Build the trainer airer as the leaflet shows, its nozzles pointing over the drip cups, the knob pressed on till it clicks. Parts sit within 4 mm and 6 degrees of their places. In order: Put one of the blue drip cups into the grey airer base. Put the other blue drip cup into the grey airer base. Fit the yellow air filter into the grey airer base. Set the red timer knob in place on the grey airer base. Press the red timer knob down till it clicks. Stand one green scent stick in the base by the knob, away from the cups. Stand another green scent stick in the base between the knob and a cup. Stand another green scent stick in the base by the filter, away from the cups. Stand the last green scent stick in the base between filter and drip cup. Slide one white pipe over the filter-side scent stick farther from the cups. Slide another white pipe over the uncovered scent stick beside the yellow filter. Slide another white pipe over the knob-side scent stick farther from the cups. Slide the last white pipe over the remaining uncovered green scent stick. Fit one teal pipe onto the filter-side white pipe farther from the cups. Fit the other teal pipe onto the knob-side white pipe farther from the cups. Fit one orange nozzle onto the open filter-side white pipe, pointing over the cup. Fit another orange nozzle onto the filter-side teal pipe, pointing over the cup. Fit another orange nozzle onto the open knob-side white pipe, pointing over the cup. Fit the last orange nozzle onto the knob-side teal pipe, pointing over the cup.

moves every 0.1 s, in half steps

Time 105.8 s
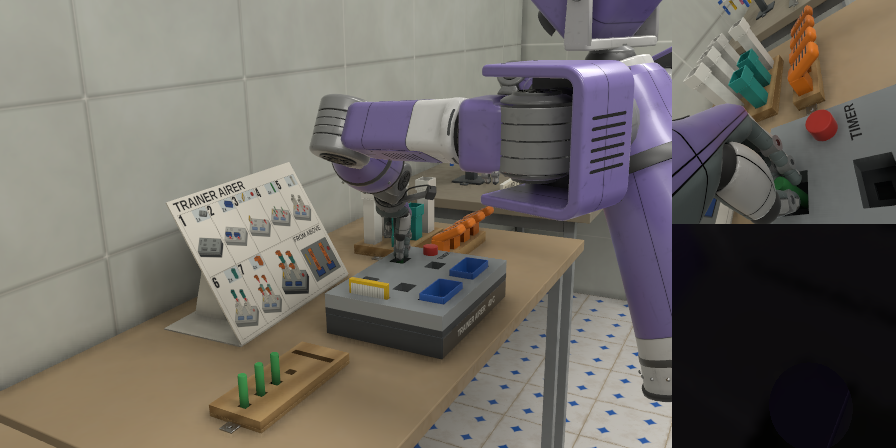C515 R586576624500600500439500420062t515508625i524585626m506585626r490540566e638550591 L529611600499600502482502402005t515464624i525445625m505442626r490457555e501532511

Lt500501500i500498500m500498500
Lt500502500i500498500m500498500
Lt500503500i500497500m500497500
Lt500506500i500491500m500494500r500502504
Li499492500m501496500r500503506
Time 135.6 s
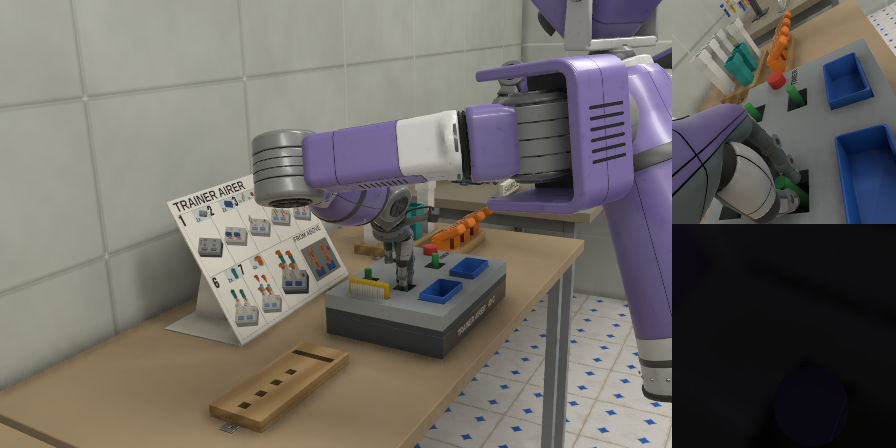C515 R586576624500600500439500420062t515508625i524585626m506585626r490540566e638550591 L527611559504600503483504402005t514463624i524444625m506442625r489457556e482539474

Lt503488496i498507497m500505498
Lt501496499i499503499m500502499
L501500498t500501500i500499500m500499500
Lt500501500i500499500
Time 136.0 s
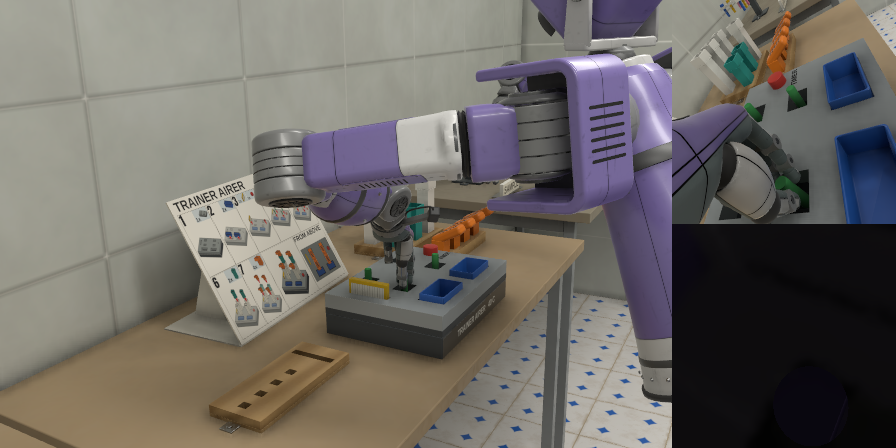C515 R586576624500600500439500420062t515508625i524585626m506585626r490540566e638550591 L527611559504600503483504402007t514464624i524443626m506442625r489457556e482539474

Lt500501500i500498500m500498500
Lt500502500i500498500m500497500
Lt500506500i500493500m500494500r500501502
Lm500494500r500501505
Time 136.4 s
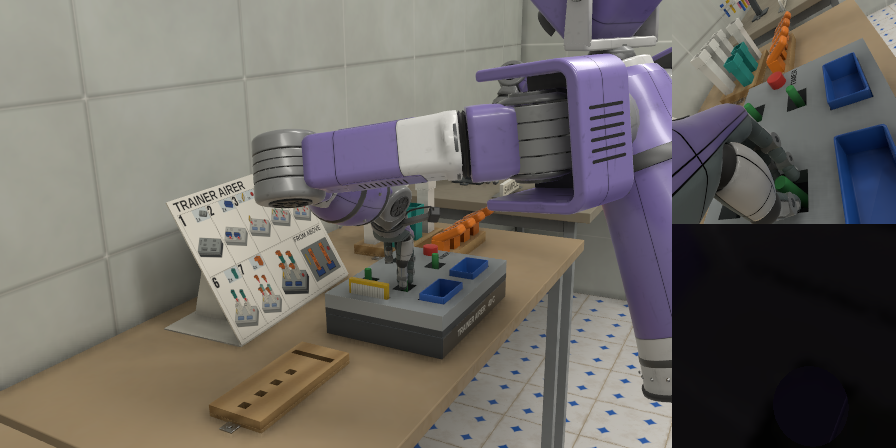C515 R586576624500600500439500420062t515508625i524585626m506585626r490540566e638550591 L527611559504600503483504402013t514467624i524440626m506438625r489458556e482539474

Lt501504500m500497501
Li499499500r501501506
Lm500501500r501501505
Lr501501504
